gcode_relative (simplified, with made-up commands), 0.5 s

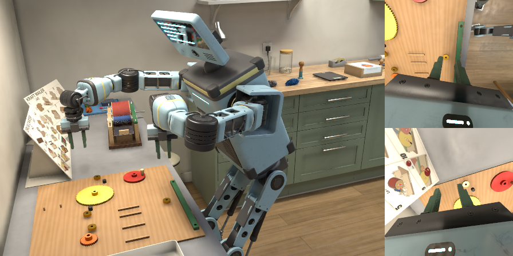R 652 -196 975, 0 0 -100, -99 17 0, 41. L 365 123 1003, 0 0 -100, -95 30 0, 29. Base. Camera 742 1400 1620, -34 -87 -36, -93 38 -4

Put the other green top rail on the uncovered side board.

T1 G91 G1 X-0.2 Y0.6 Z0.1
M100 (base) 4.5 21.9 4.8
